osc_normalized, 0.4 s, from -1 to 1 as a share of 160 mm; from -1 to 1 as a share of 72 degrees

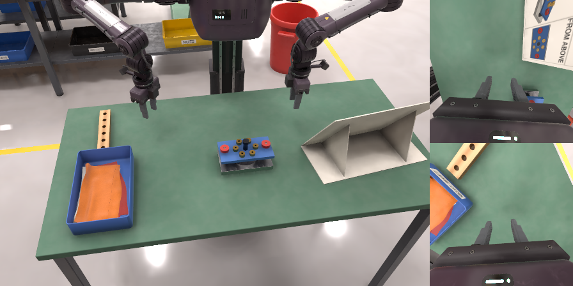R 322 -305 1020, 0 1 -100, -87 49 1, 42. L 295 229 1021, 0 0 -100, 100 9 0, 42. Base. Camera 1329 -88 1872, -70 1 -72, 3 100 -1

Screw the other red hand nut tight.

done
